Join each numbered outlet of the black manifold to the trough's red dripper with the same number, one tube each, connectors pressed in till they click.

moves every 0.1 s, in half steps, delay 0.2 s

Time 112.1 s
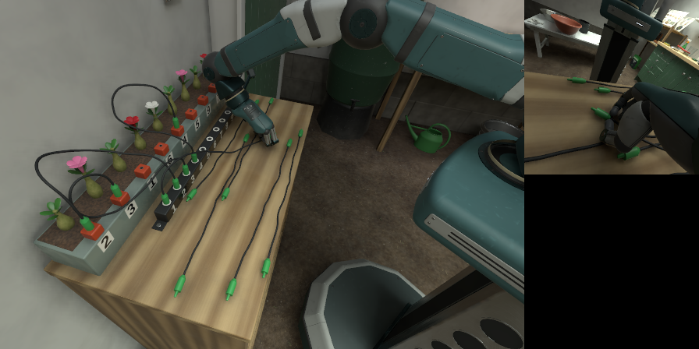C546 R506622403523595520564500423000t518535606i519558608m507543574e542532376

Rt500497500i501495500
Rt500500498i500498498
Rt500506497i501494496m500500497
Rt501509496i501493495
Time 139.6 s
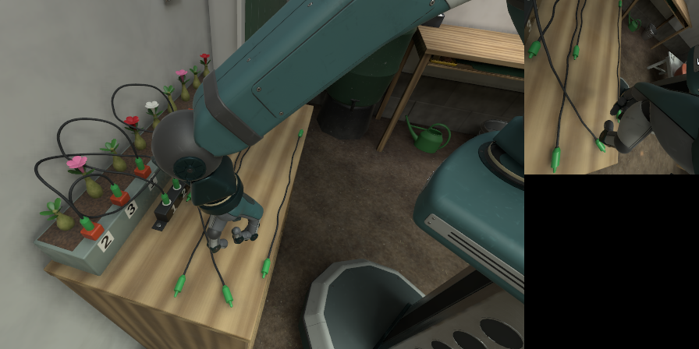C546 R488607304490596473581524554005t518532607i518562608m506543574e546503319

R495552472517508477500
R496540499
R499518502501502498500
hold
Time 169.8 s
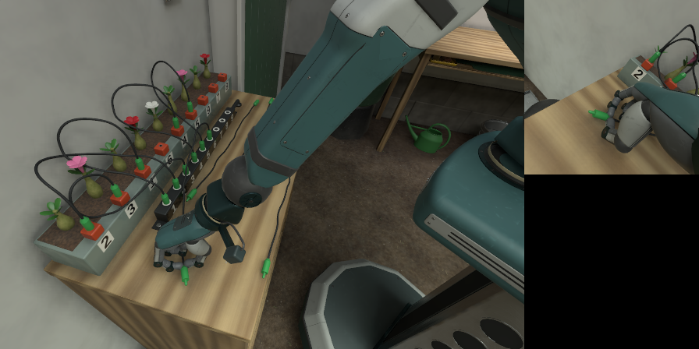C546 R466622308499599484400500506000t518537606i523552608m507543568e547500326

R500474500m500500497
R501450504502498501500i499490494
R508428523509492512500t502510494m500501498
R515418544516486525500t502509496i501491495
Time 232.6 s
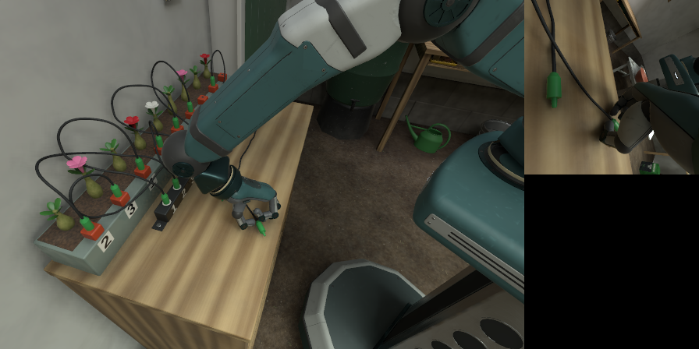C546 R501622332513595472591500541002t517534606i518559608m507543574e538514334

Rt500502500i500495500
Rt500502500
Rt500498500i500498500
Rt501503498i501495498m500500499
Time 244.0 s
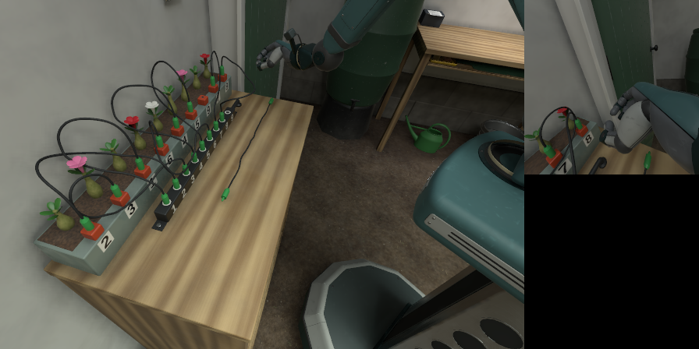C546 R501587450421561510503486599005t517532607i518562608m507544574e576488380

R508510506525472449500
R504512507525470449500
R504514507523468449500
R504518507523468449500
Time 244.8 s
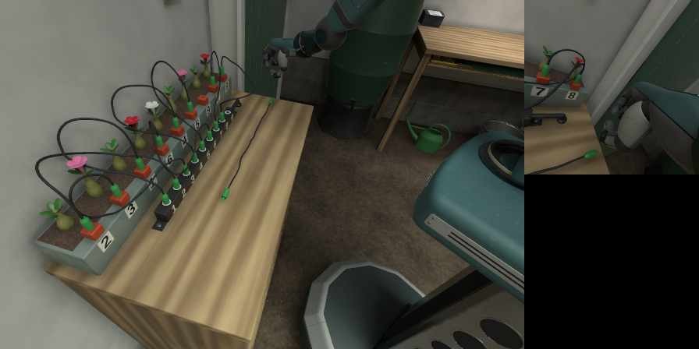C546 R507594452476596517444472578005t517532607i518562608m507544574e577486380

R505540505520460454500
R507540504518458456500
R507544504519458458500
R505546505517460461500
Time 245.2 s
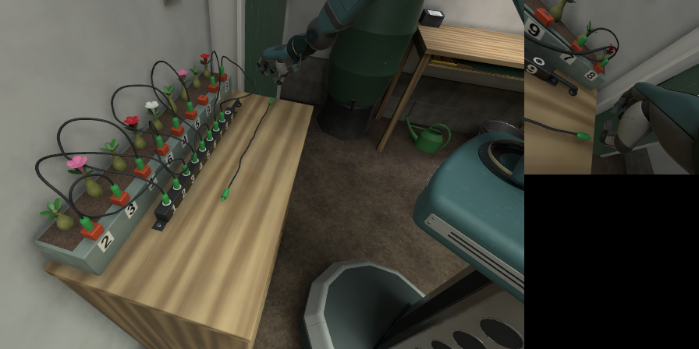C546 R509603454501596528417486554005t517532607i518562608m507544574e574490382

R503558497512470472500
R501560494507482486500
R499540494
hold
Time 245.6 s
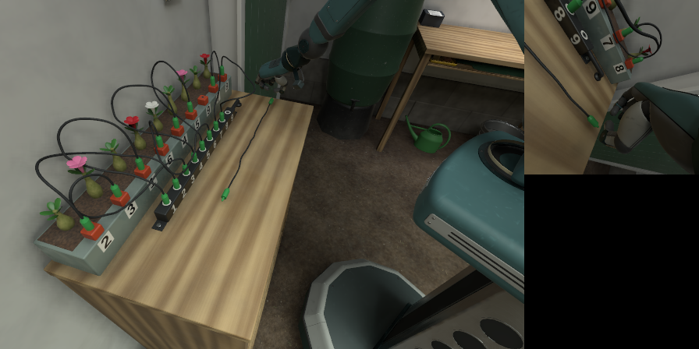C546 R510614454513591538406500533005t517532607i518562608m507544574e570496386

R500500498500500500500
hold
R500502498
R498514490500498500500
R496528484
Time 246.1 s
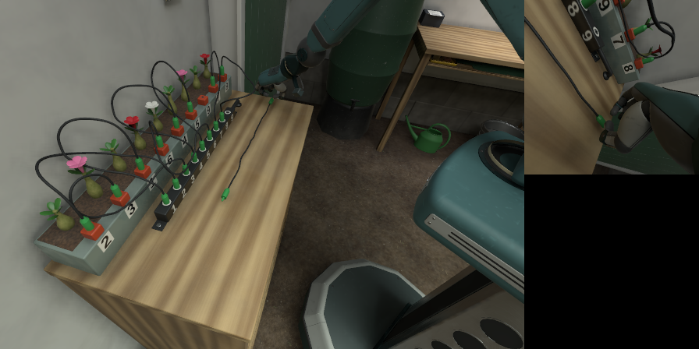C546 R510616454513591539405500532005t517532607i518562608m507544574e569498386

R495532489
R499528494
R500516498
hold
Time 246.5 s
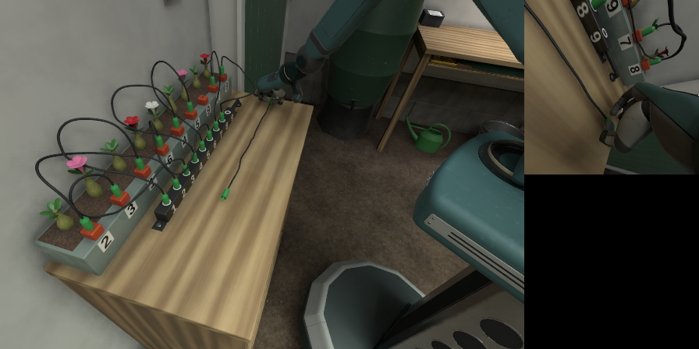C546 R510621451513591539405500531005t517532607i518562608m507544574e567501387

hold
Rt500504500i500495500
hold
hold
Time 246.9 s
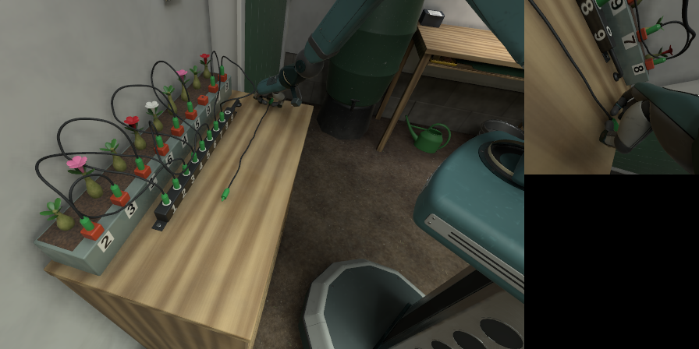C546 R509622451513591539405500531005t517533607i518561608m507544574e567501388

Rt500502500i500495500
Rt500502500
Ri500495500
Rt500498500i500498500
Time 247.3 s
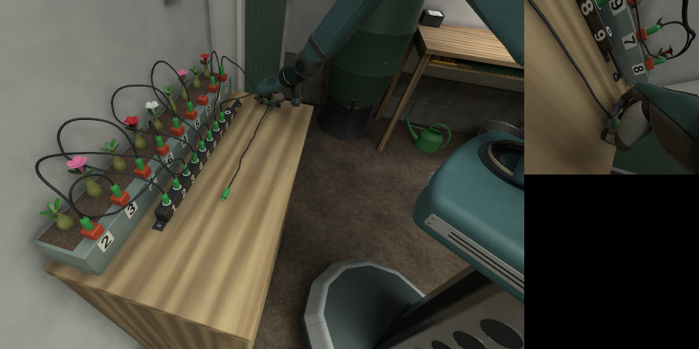C546 R509622451513591539405500531000t517536607i519555608m507544574e567501388

Rt501504497i501495497m500500499
Rt501510494i502490494m500500497
Rt502515492i503487492
Rt502511494i502490494m500500497
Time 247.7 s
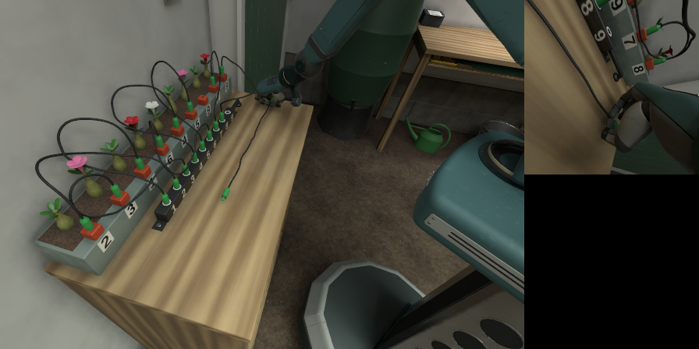C546 R509622451513591539405500531000t518537605i519553607m507544573e567501388

Rt501511494i501490495m500500497
Rt500507496i501493497m500500497
Rt500505498i501496499m500500497
Rt500506497i500495498m500500497
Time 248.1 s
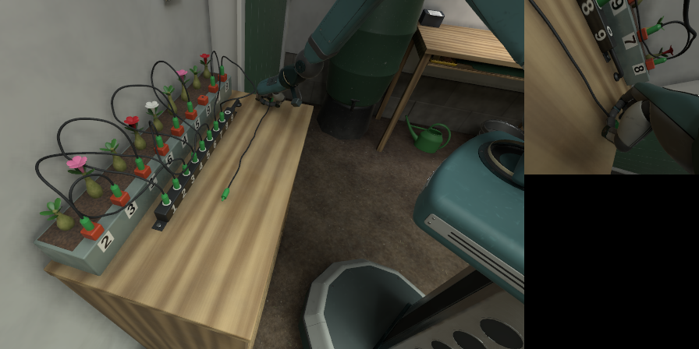C546 R510622451513591539405500531000t518539605i520551606m507544569e567501388

Rt500508496i500493497m500500497
Rt501510495i501491495m500500497
R500496502t500508496i501493497m500500497
R500474502
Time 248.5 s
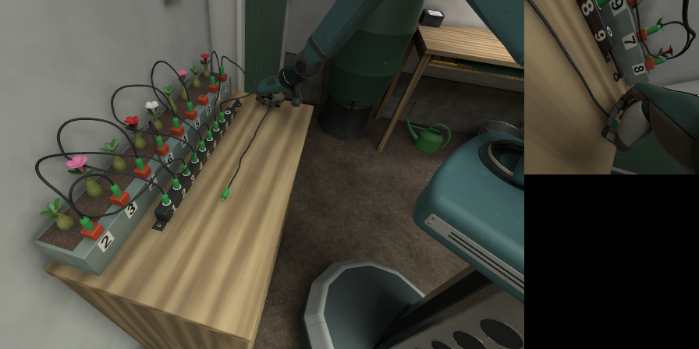C546 R510622451513591539405500531000t518539606i519551607m507544565e567501388

R500450498499502502500t500507497i501495497m500501498
R495438489494514516500i501494497
R490442478489528530500
R489454472485536539500
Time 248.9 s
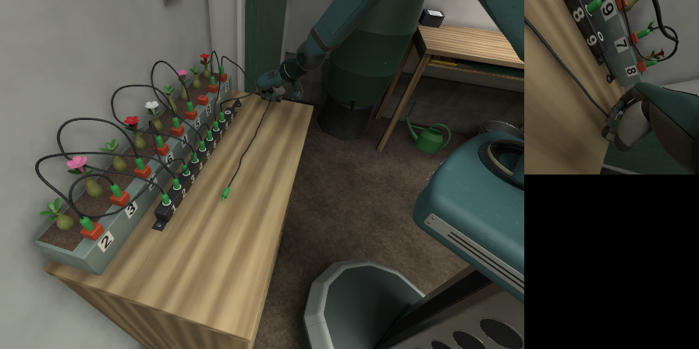C546 R509614450510592537407496535000t518538607i519551607m507545563e570496384

R488464468482538544500
R488472466479538548500t501508496
R487474464479536548500
R487476464477534549500t501509495i502493495
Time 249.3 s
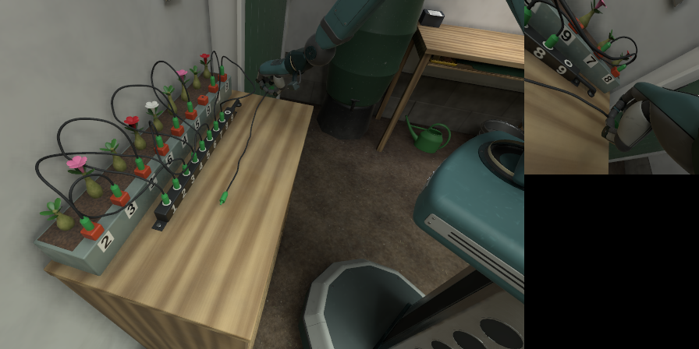C546 R506605443489596524424476560000t518538607i519551608m507545563e572490380

R487478464475532549500t500507496i501494496
R487482464474530552500t501508496i502493496
R487484464474528552500
R487488464472526552500
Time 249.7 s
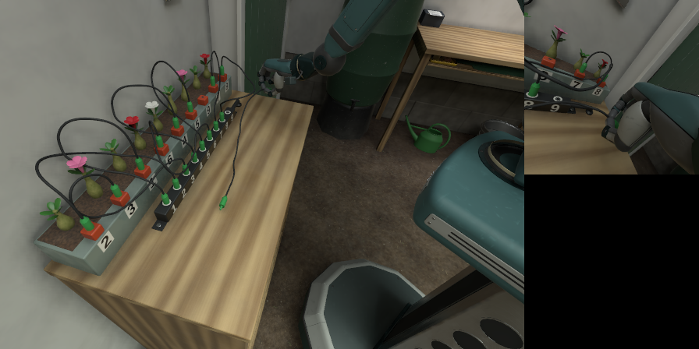C546 R502600435459590513451466580000t518538607i519551607m507545563e573487377

R487490464470524553500i501494496
R487494464470522553500i502493496
R487496464468518553500i501494496
R485498465468516553500i502493496
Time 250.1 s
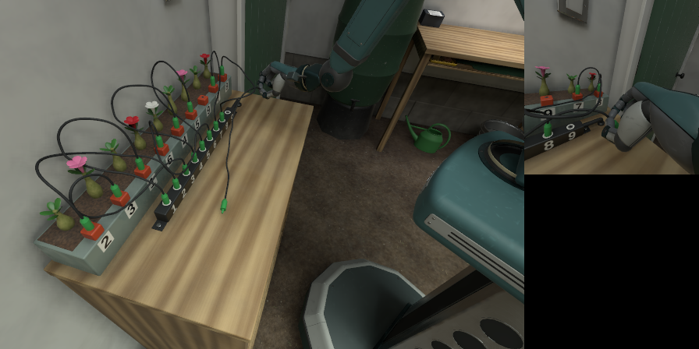C546 R499597428430571505479472594000t518539607i519551608m507545563e570489377

R480498468466514554500i501494496
R458500481464510554500
R437506497465508550500
R427518512473504540500
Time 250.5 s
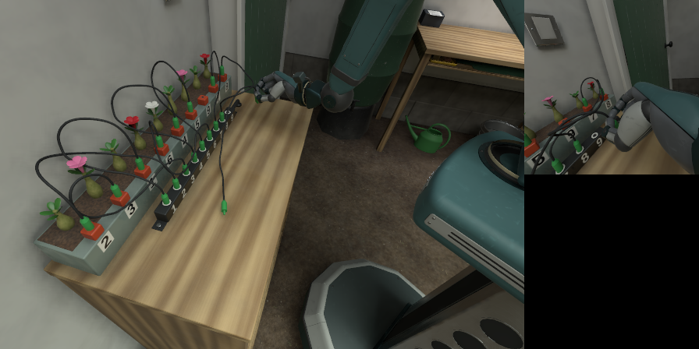C546 R493596421408540500496491600000t518539607i519551608m507545563e563496378

R428526518482502527500
R445532518491500513500t501509495i502492495
R464530513t501510494i502491494
R483518506500500500500t501512493i502490493
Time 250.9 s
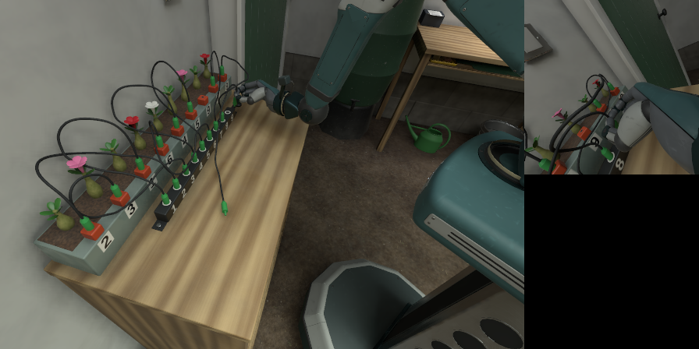C546 R478600424402520496497506600000t518539607i519551608m507545563e555508380

R497506503500500500500t501510494i502491494
Rt500507496i501494497
hold
hold
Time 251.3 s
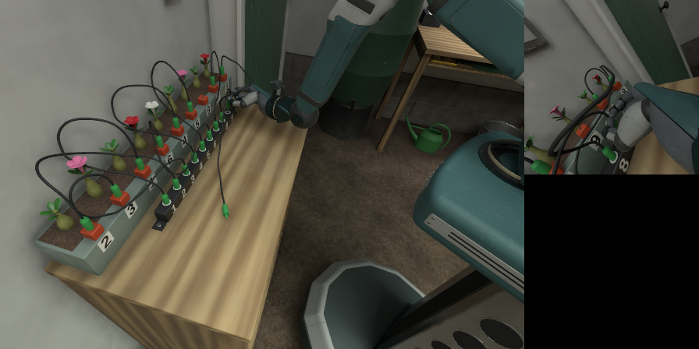C546 R476602425402519496497506600000t518539607i519551607m507545563e553510380

hold
hold
hold
hold
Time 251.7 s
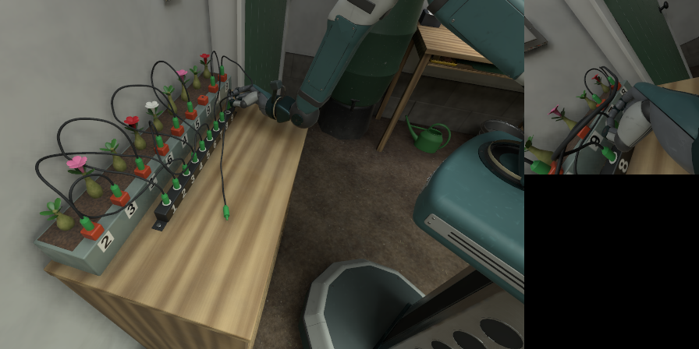C546 R476602425402520496497506600000t518539607i519551608m507545563e553510380

hold
hold
hold
hold
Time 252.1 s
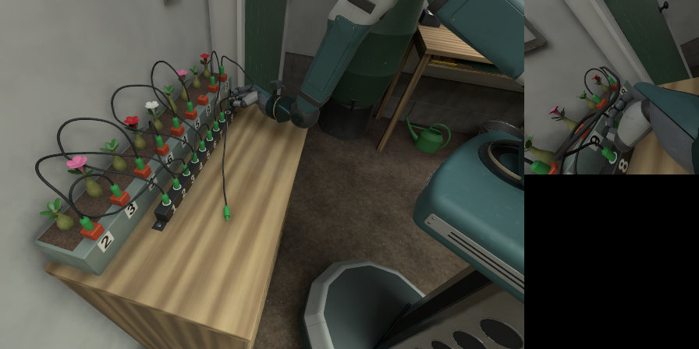C546 R476602425402520496497506600000t518539607i519551608m507545563e553510380

hold
hold
hold
hold
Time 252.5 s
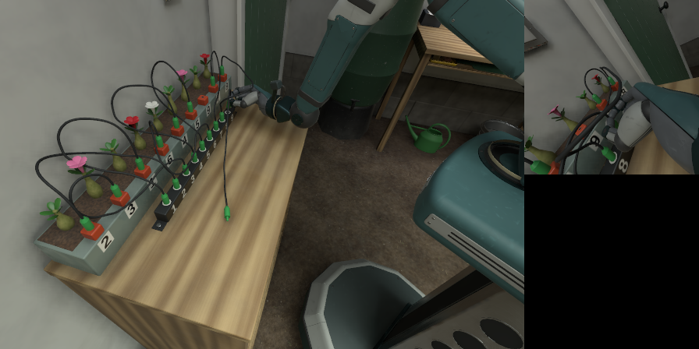C546 R476602425402520496497506600000t518539607i519551608m507545563e553510380

hold
hold
hold
hold
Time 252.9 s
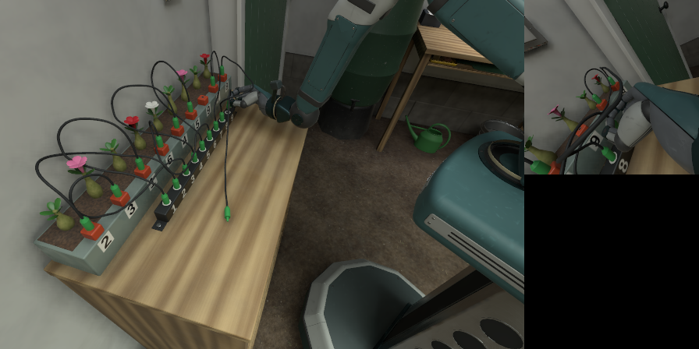C546 R476602425402520496497506600000t518539607i519551608m507545563e553510380

hold
hold
hold
hold
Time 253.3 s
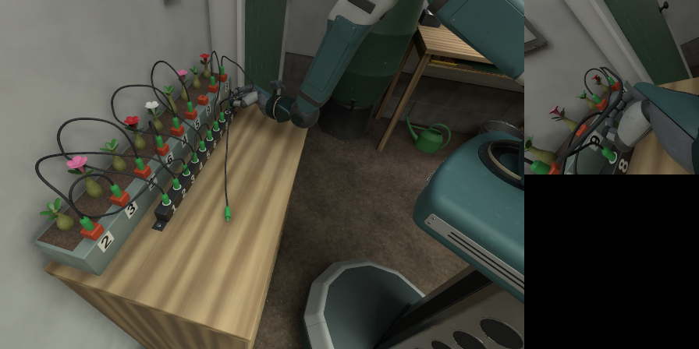C546 R476602425402520496497506600000t518539607i519551608m507545563e553510380

hold
hold
hold
hold
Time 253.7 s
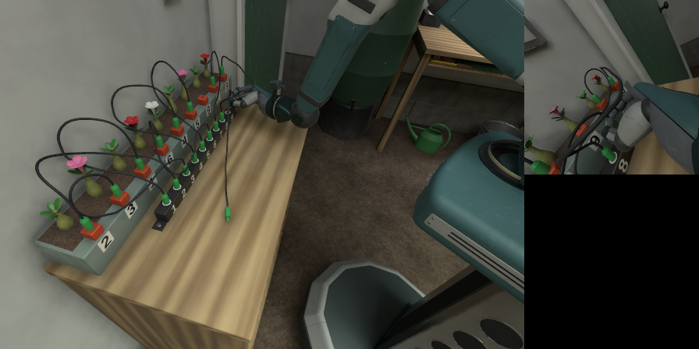C546 R476602425402520496497506600000t518539607i519551608m507545563e553510380

R499500502497500495500
R497500505493500489500
R495498505493500487500
R495498505493500487500
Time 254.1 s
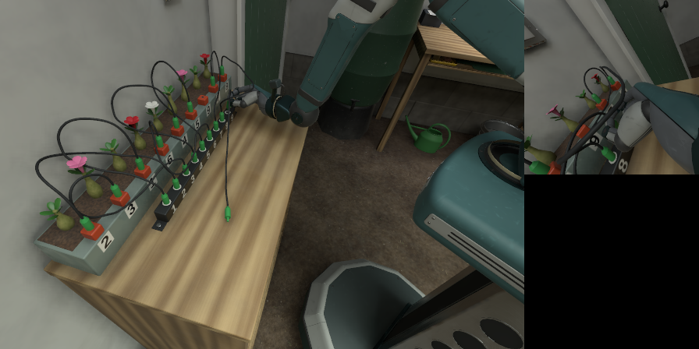C546 R476602425403523496497508600000t518539607i519551608m507545563e554509380

R495500503491500488500
R495502503491500488500
R495502503493500487500
R497504503493500489500
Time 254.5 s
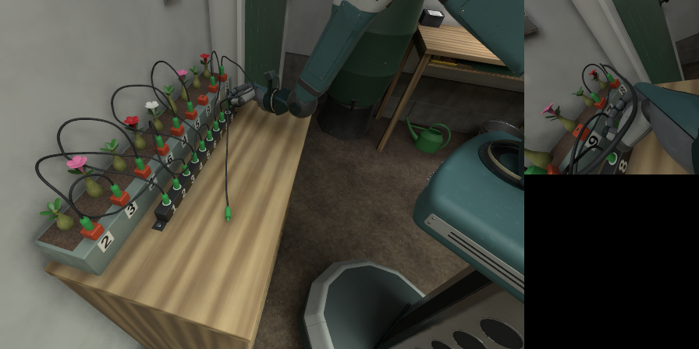C546 R475603426405531494498515599000t518539607i519551608m507545563e556505379

R499504502496500493500
R499504502
R500506502
R500508500
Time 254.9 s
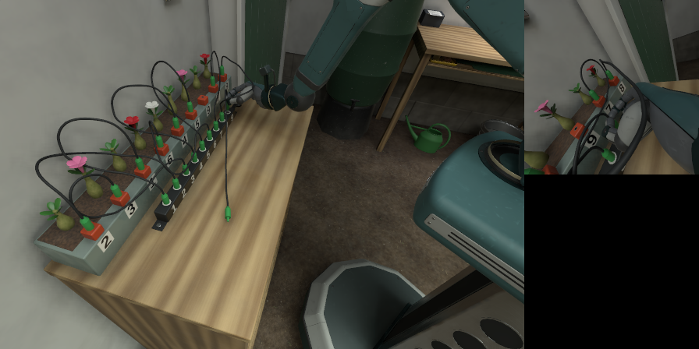C546 R474604426407536493499518598000t518539607i519551608m507545563e556504378

R500508500
R500510500
R500512500
R500512500t501508496i502493496
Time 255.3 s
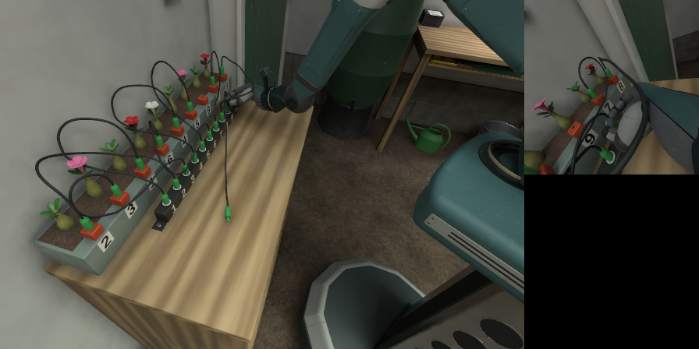C546 R474605426407536493499517598000t518539607i519551608m507545563e556505379

R502512500t501510495i502492495
Rt501511494i502491494
Rt501512493i502490494
Rt501514492i502488493
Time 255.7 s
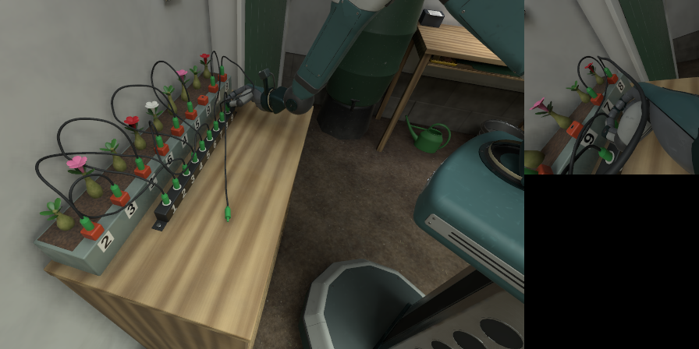C546 R474606427407536493499517599000t518539606i519551607m507545563e555506379

Rt502515491i503487492
R500514498
R500520498
R500524500
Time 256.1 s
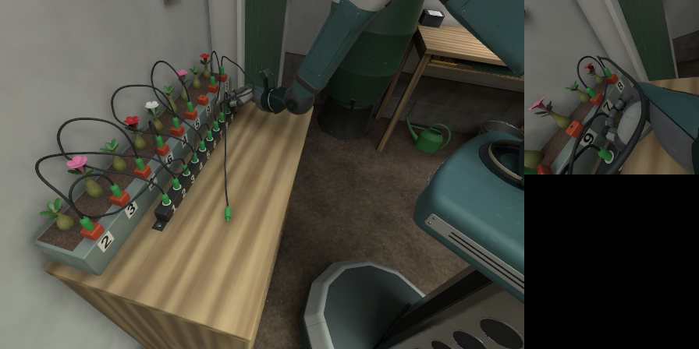C546 R474606427407536493499517599000t518539606i520550607m507545563e555506379

R502526500
hold
R501524498
hold
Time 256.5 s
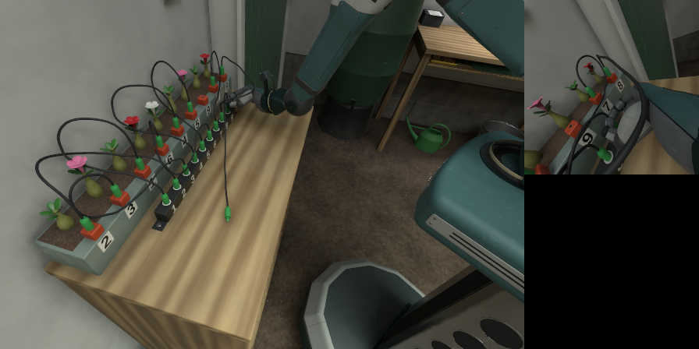C546 R474607427407535493499517599000t519538606i520549607m507545563e555507380

Ri503488491
hold
hold
hold
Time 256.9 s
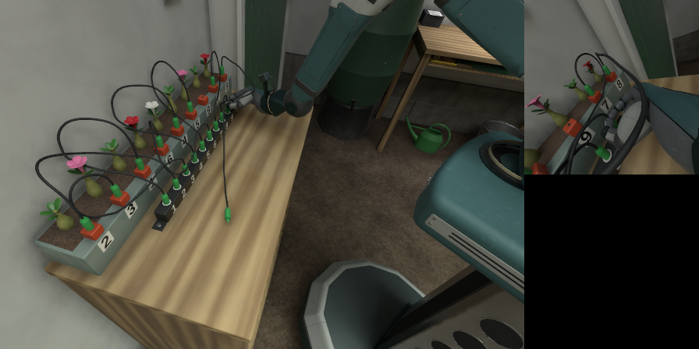C546 R474608427407536493499517599000t519538606i519550608m507545563e555508380

hold
R500506500i503488492
R500500502500500500500t500509495i501495495m500499503
R499498502t499499499i499506499m500499507
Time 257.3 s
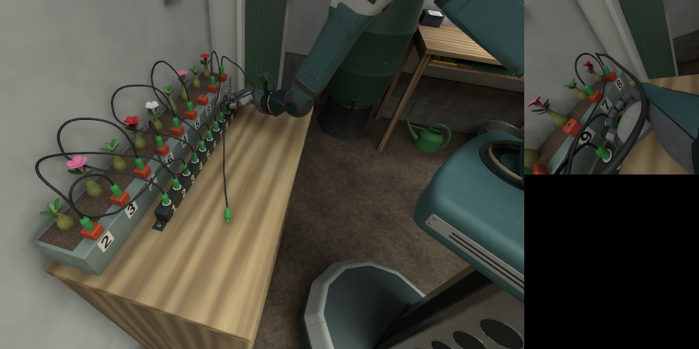C546 R474608427407536493499517598000t519538606i519550607m507545563e555508380

Rt499494501i499512500m500498509
Rt499493502i499512501m499500508
R502498501t499493501
R516490500500502500500i499503501m500500502
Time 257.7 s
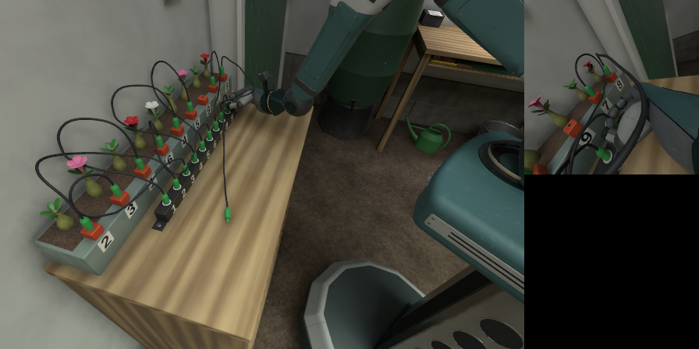C546 R474608427407536493499517599002t518534607i519559607m507543571e555507380

R537480501500504500500m500500502
R563470497491508496500t500501499
R582470488478512493500
R596480479464518488500i500499500
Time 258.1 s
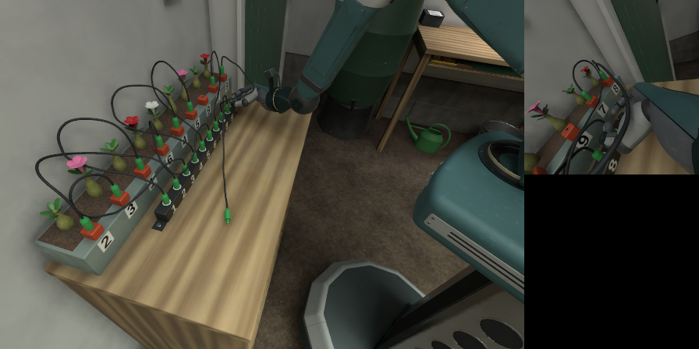C546 R481604427407537495502519598008t517530607i518563608m506543574e559502379

R599492468453522483500t500501500
R583498451445522478500
R554500433442520475500
R516500414446514472500
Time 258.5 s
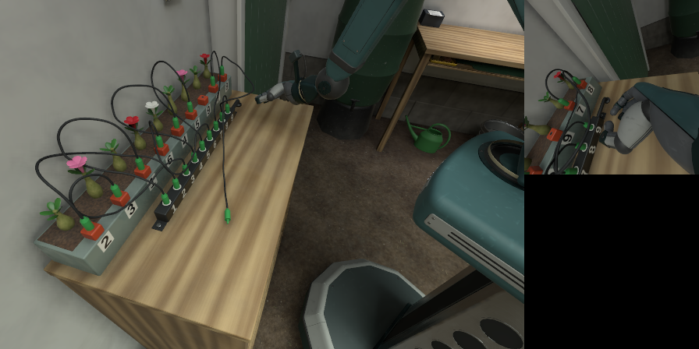C546 R501601421411545496520547586006t517532606i518562608m506543574e571486373

R487500398447510470500
R473502389452508464500
R468502386456508461500
R466500387461508458500
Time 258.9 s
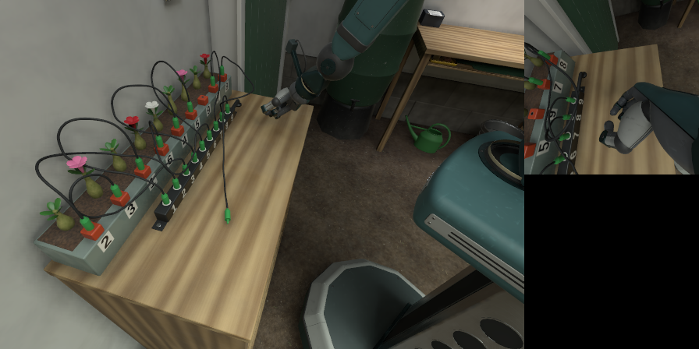C546 R501602401421560484539568562006t517532606i518562608m506543574e574479362

R466502385466508455500
R465504383472508451500
R465504383477510448500
R466506385485510446500
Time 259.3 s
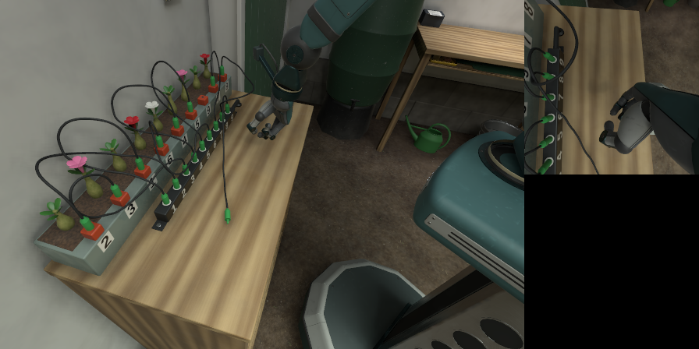C546 R496603377441576473564565542006t517532606i518562608m506543574e567481355

R466508385491508447500
R466510387497506445500
R467510389503506444500
R467512389509506444500
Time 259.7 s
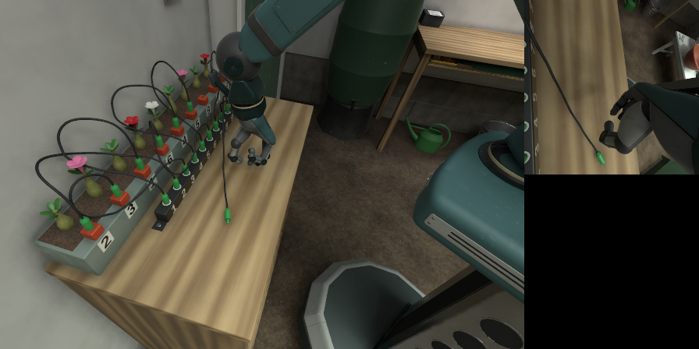C546 R490605353471591470587538533006t517532606i518562608m506543574e552493346

R469518397514506449500
R477536440512506464500
R488550484507506480500
R496538507
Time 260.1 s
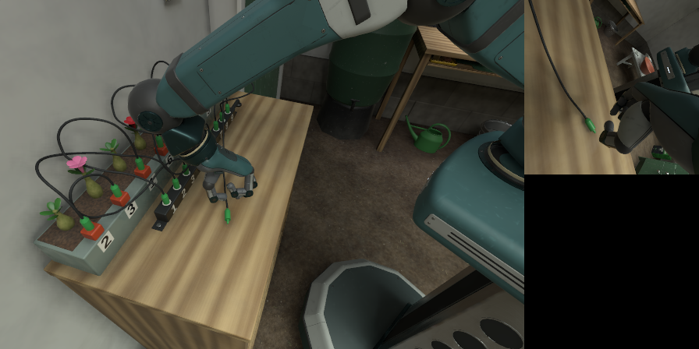C546 R485609333503598479595503530006t517532606i518562608m506543574e537516334

hold
hold
hold
R497514521500504500500
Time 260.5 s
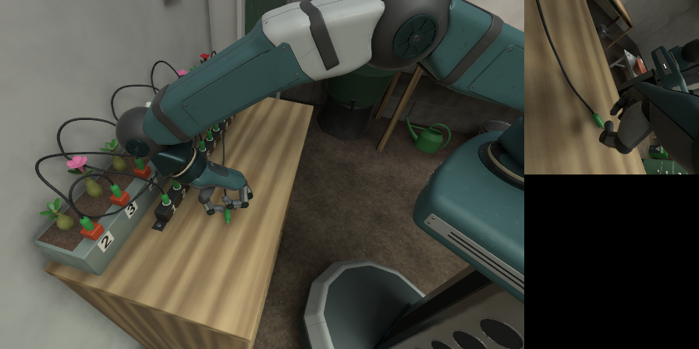C546 R485614334506598480596500529006t517532606i518562608m506543574e535522335

R494530536500508500500
R495540530
R497536513
R500522502
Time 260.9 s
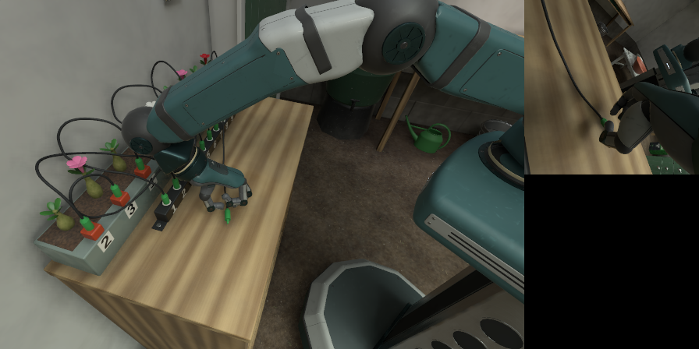C546 R484619339505598480597500525006t517532606i518562608m506543574e533526338

R500508500
hold
Rt500504500i500495500
hold
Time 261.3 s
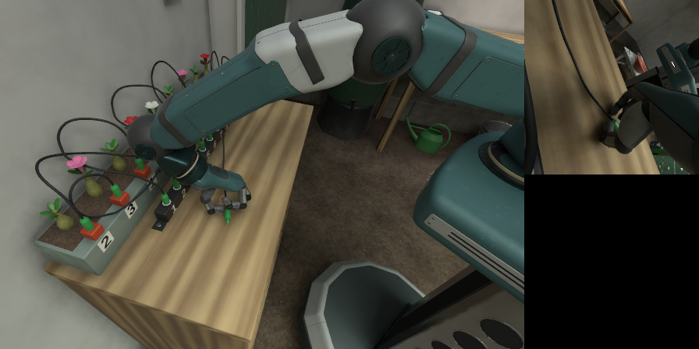C546 R484622340505598480597500525006t517532606i518562608m506543574e533528338

Rt500504500i500495500
Ri500495500
Rt500502500i500495500
Ri501495500
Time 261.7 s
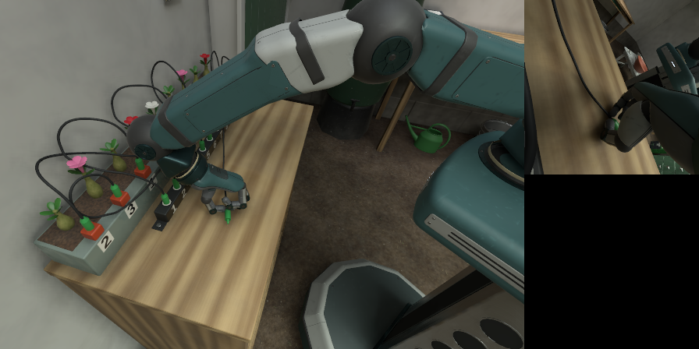C546 R484622339505598480597500525000t517536606i518557608m506543574e533528338

Rt500497500i501495500
Rt501501498i501497498
R500502500500500500500t501508495i501492495m500500497
Rt502515493i502489492
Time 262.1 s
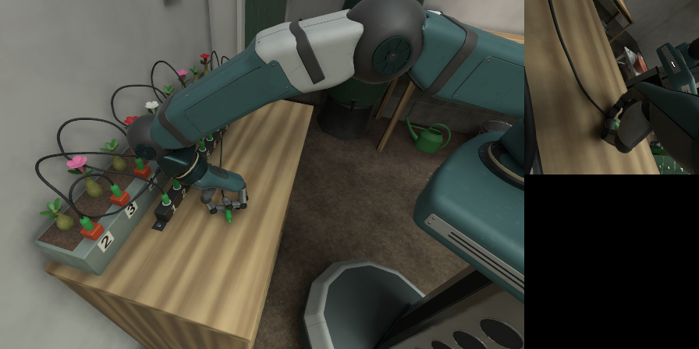C546 R484622339505598480597500525000t517534606i519552608m506543574e533528338

Rt501511495i502491494m500500497
Rt501506498i501495497m500500497
Rm500500497
Rm500500497
